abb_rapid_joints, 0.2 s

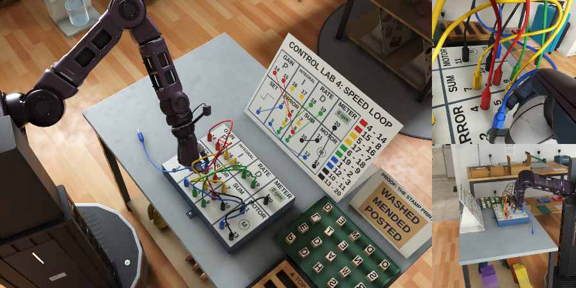R joints -48 127 -86 123 -21 3 -26, -119 -510 83, -24 -42 -88, -87 50 0, 9, tips 13 24 105, 13 55 106, 6 37 62, -8 34 56, -18 33 49. Torso joints 581. Base. Camera -690 -292 1170, 49 -21 -85, -39 -92 1
MoveAbsJ [-48.3,127.2,-85.6,122.7,-21.0,2.6,-25.6], vmax, fine, tool0;
g_MoveTo 9.5;
Set_thumb [12.6,24.1,104.7];
Set_index [12.6,55.4,105.6];
Set_middle [5.6,37.0,62.0];
Set_ring [-8.3,33.6,55.5];
Set_little [-18.2,33.3,49.5];
Set_torso [580.5];
Set_base [0.0,0.0,0.0];

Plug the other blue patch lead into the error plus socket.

g_MoveTo 3.1;
Set_thumb [12.6,29.0,104.7];
Set_index [13.2,49.9,105.4];
Set_middle [5.6,37.0,62.1];
Set_ring [-8.4,33.5,55.5];
Set_little [-18.4,33.4,49.2];
